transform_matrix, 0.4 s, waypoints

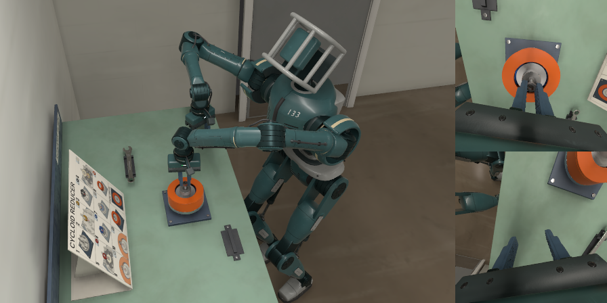R 358 -187 161, 0 0 -100, 98 18 0, 54. L 517 -30 132, 0 0 -100, 88 -47 0, 16. Base. Camera 1072 1039 1408, -41 -60 -68, -84 55 3
right matrix: -0.176 0.984 -0.002 0.358 0.984 0.176 -0.001 -0.187 -0.001 -0.002 -1.000 0.161; gripper: 0.054
left matrix: 0.472 0.881 0.004 0.517 0.881 -0.472 0.003 -0.030 0.005 0.002 -1.000 0.132; gripper: 0.016
base: 0.000 0.000 0.000

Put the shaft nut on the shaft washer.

left matrix: 0.472 0.882 0.003 0.517 0.882 -0.472 0.003 -0.030 0.004 0.001 -1.000 0.120; gripper: 0.000
